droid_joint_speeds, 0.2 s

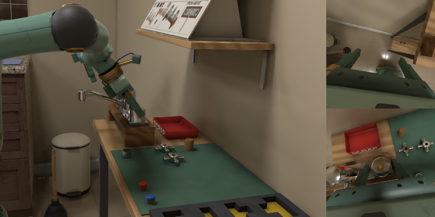R joints 119 39 -112 121 -146 84 67, 553 -148 98, 58 0 -82, 0 -100 0, 64. L joints 72 68 -48 129 113 -117 -87, 473 309 119, 34 0 -94, 0 -100 0, 110. Torso joints 228. Base. Camera 298 -1183 385, 30 92 -25, 95 -30 4

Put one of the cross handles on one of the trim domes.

[0.05, 0.02, 0.03, 0.00, 0.07, 0.03, -0.05, 0.42, 0.00, 0.00, 0.00, 0.00, 0.00, 0.00, 0.00, 0.00, 0.000, 0.000, 0.000, 0.00]
